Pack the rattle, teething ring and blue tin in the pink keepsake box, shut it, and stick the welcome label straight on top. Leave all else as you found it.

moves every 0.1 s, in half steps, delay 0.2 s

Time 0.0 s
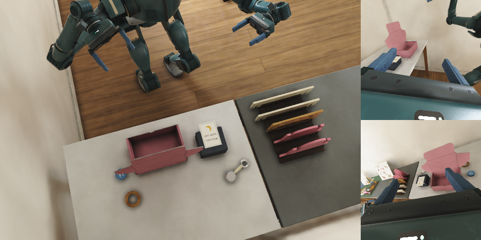C571 R447736387560529425420531448110e374783417 L565781437415507447452534581110e588826518

hold
R500496500 L500496500
R500484500e500484500 L500484500e500484500
R500468500e499468502 L500468500e500468500
R500456500e503456499 L500456500e500458500
R500448500e510452494 L500448500e502452496
R500452500e506454496 L500452500e501454498
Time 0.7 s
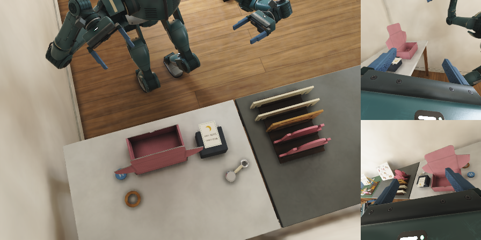C571 R447730387560529425420531448110e374777416 L565775437415507447452534581110e588820518

R500456500e500456500 L500456500e500456500
R500456500e499456502 L500456500e500456500
R500456500e500456500 L500456500e500456500
R500458500e499458502 L500460500e499458502
R500460500e497458501 L500460500e499458502
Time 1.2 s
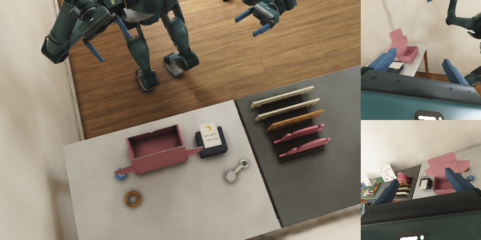C571 R447717387560529425421531448110e375765416 L565762437415507447452534581110e589808518

R500462500e496458504 L500460500e499458502
R500470500e490464506 L500468500e498464504
R500484500e493480505 L500484500e498480504
hold
hold
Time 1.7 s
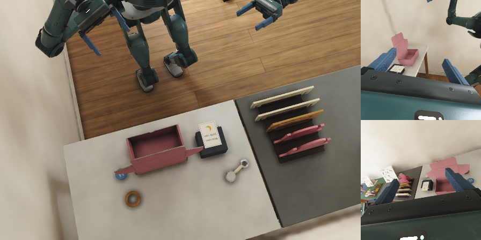C571 R447708387560529425420531448110e374756417 L565754437415507447452534581110e588799519

hold
hold
hold
B504499498
B513496494
B526492489
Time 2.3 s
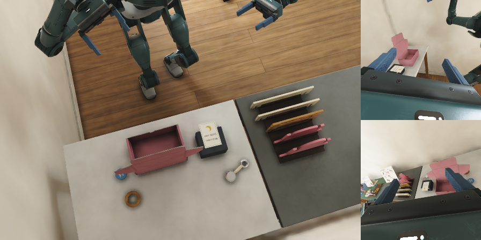C571 R447708386560529425420531448110e374756416 L565754437415507447452534581110e588799518

B538488485
B548485481
B555483477
B560481475
B562480474
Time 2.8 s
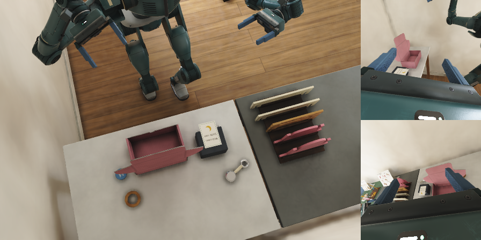C571 R444708372557529423418531451110e373756405 L564754418413507451456534583110e591799498

B561480475
B557482476
B551484478
B543486482
B533489486
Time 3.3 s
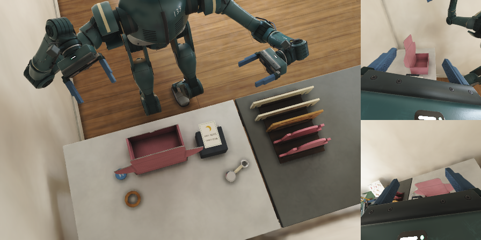C571 R435709338549529418414531460110e367756377 L559754372409507460464534587110e594799445

B522493491
B510498496
hold
hold
hold
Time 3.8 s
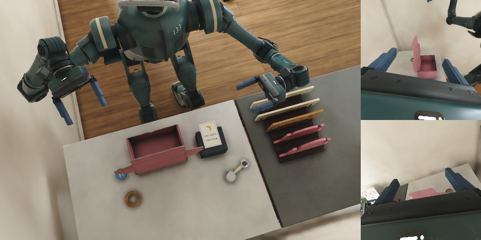C571 R431709326546529416412531463110e365756370 L556754355407507463468534588110e594799431

hold
hold
hold
hold
R500548491507496508468 L503532477510494489460
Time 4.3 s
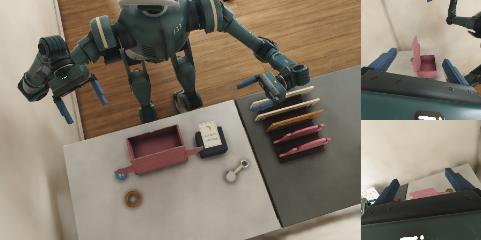C571 R431708327546529416412531463110e365756370 L557754356407507463468534588110e594799431

R502594483514494516500 L505566454522488479460
R500614478517492520500 L505580442526484475460
R499614479516492517500 L506578443524484474460
R500614482516492517500 L508576444524484474460
R500612482516492517500 L508576444526484475460
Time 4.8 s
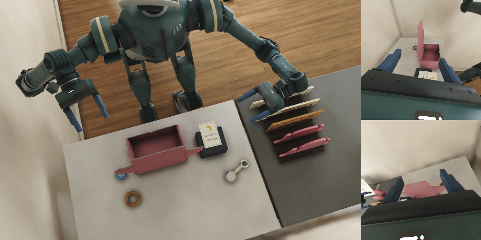C571 R432730322545543422411524462078e357762380 L558769345414529458464525590080e595796429

R499612479516492517500 L508576444526482475500
R498612481515492519500 L510576445524482474500
R498610481515492519500 L510574445524484474500
R496610480516494517500 L510576445526484475500
R496612480514494516500 L511576447527484473500
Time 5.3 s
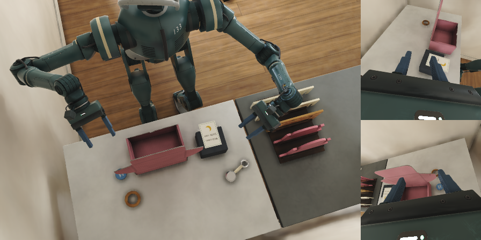C571 R432760317542560432411514458078e352761390 L560789330430557456455513588040e594791421

R498610481514494516500 L510576449525484472500
R498608481514494516500 L510576449524484474500
R499608479512494515500 L509576451524484474500
R499610479513494513500 L510578454524484474500
R500610482513494513500 L509578455524484474500
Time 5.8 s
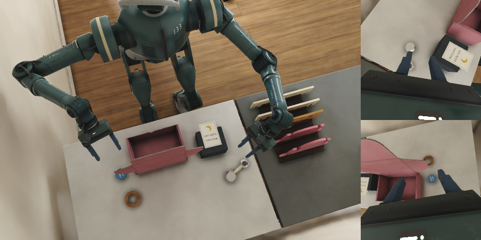C571 R431790311535574443411507454078e353766387 L563810317453581465445504583040e587786408

R500608482512494515500e521534472 L505582462526484475500
R501608480512494515500 L504578470523486476500
R504606479510494512500 L504550484515492483500
R505600482507496508500
R503562490
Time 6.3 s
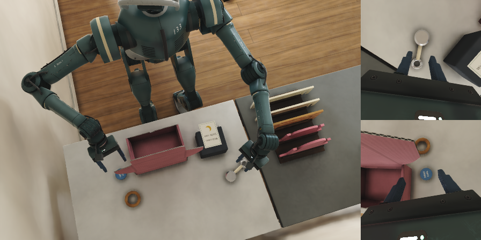C571 R432819306528584454414501450078e359777380 L565829308475594479436499577040e573781394

R501522498501500503500
hold
hold
hold
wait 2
R498498499
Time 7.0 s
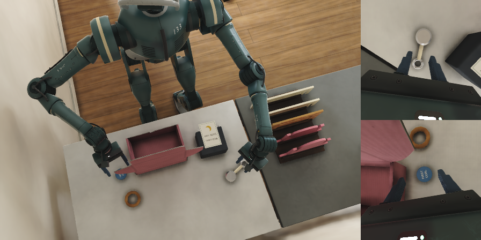C571 R432827305526586456414500449078e361780379 L565829308475595479436500576040e573781394

hold
R500498500
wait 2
R502538492 L496520496500496500500
R504574484 L491538491500492500500
R504578484 L489550490500492500500
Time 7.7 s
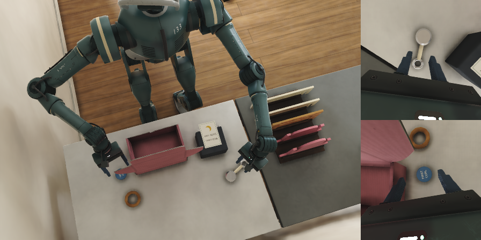C571 R432829304526586455414500449078e361781378 L565830308475595479435500576040e572782394

R504552488 L491546491500492500500
R504534496 L492546494
R502522496500500500464 L494544495
R501512498 L496534496
L499522497
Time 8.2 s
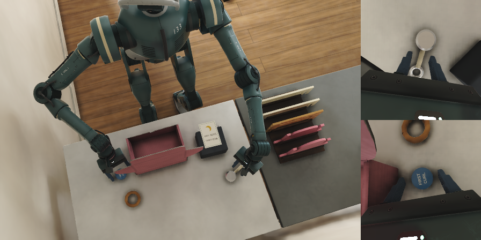C571 R433843301526586456414500449078e364787377 L562843306476595478431500572040e567785393

hold
L500504500
hold
L500500500500500500467
hold
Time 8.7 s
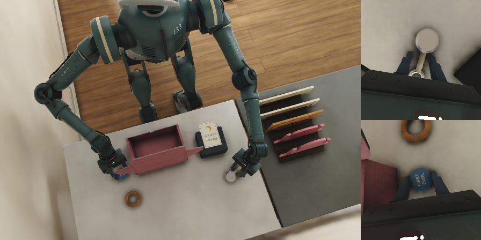C571 R433844301526586456414500449048e365787377 L562846306476595478431500572040e566786392

hold
hold
hold
hold
hold
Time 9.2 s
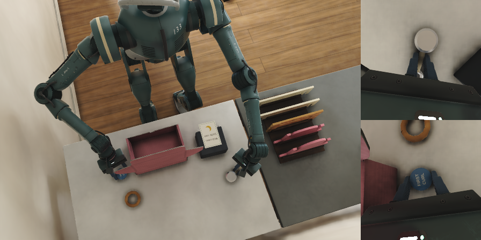C571 R433844301526586456414500449048e365787377 L562846306476595478431500572012e566786392

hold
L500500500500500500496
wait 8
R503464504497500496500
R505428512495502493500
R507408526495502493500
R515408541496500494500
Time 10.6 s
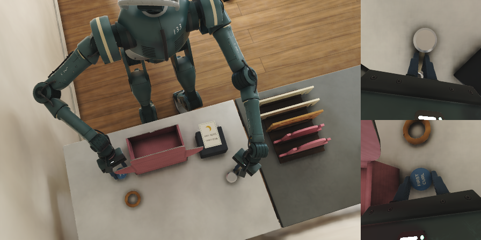C571 R433836302528584454414501449048e363784378 L562846306476595478431500572012e566786392

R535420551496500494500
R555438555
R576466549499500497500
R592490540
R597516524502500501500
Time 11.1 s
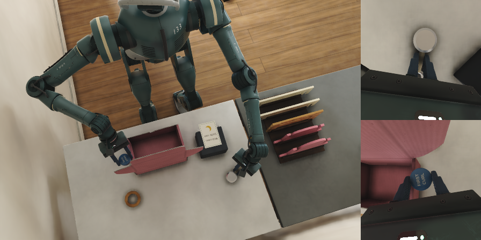C571 R445818315531582451414503450048e362781378 L562846306477595478431500572012e566786392

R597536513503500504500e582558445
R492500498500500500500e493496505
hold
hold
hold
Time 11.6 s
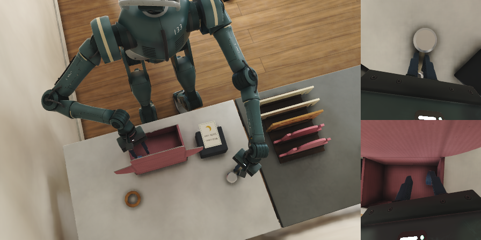C571 R454818318531581450413503450042e368787373 L562846306476595478431500572012e566786392

hold
R460508478503484504540 L492464512500508500500
R421514456504468506540 L483426525500518500500
R400514450502462505540 L471410544498528499500
R401512452502462505540 L461414559499534502500
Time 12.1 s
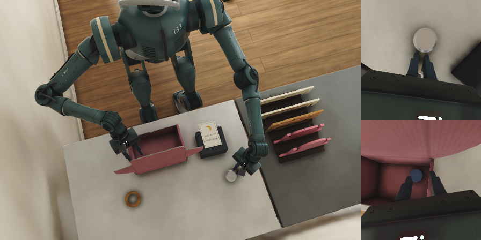C571 R449819314533582454418502443046e366785374 L561841307476595479434500575012e568786393

R404510445502460505538 L453422571499536502500
R413512436502460505500 L449428575499536502500
R438512419500460504500 L441436578500534500500
R465512404500460504500 L435442575502532501500
R498512403500462504500 L427456564501528503500
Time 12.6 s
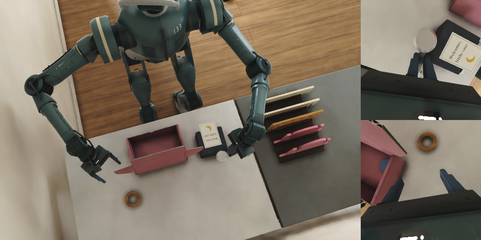C571 R423822297544585472446500416096e361779378 L548818325470594486462502592012e583785404

R524510407500464504500 L421470554499526502500
R549510420498466504500 L412476541500524500500
R567510433499464502500 L404476526502522501500e463504468
R581516463499462502500 L398474511502518501500
R595524498499462502500 L394474502500516500500
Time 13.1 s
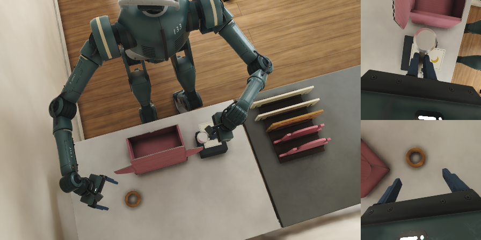C571 R431826275551585488476501403098e389783355 L526809338467594493484502599012e580785402

R579524517499470502500 L391474499500516500500
R539512511 L388476495500514500500
R510502503 L391494494500510500500
L395520494500508500500
L411552494
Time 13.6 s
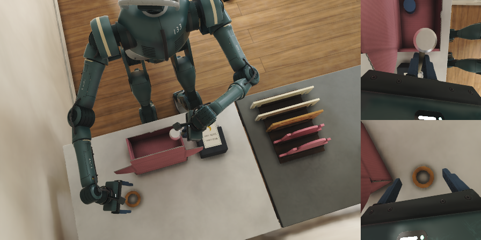C571 R446830276552586499497501400098e402783350 L500804338467594498497501600012e567782391

L431578494500504500500
L453598496
L468606497500500500500e473554513
L480606499
L489598499500498500500
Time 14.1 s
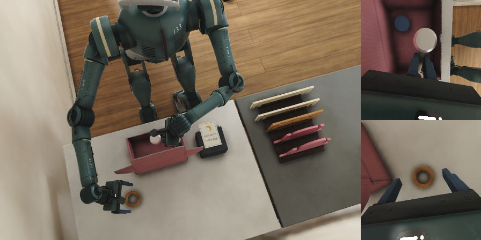C571 R446829276552586499497500400098e402783350 L480825336468595500500501600012e551790387

L494582499
L498564499502498501500
L500540500
L500516500
hold
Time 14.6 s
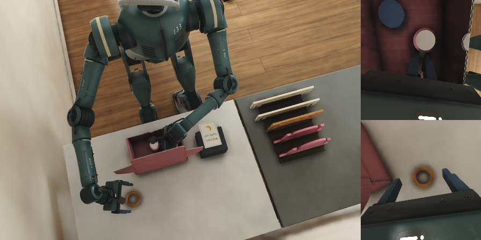C571 R446830276552586499497500400098e402783350 L478845336467594500499500600012e548798391

hold
R502532501 L500502500499500497514
R504562502 L503496499498498499500
R506568501 L507462499498494504500
R507552499 L516422499496488507500
R506534501 L535404502493482510500
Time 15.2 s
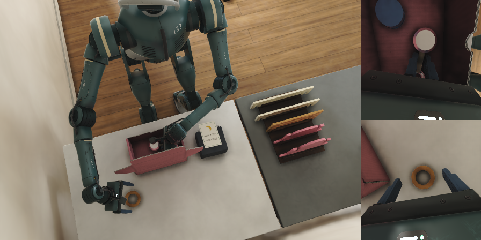C571 R446838276552586499497501400098e404786350 L479844336467595499498500600025e549797391

R504522500499500502465 L554410505492480512508
R503512499 L572422507494480513500e573494528
L583432508494482513500e571498533
L591442506496486512500
L595448503498490513500
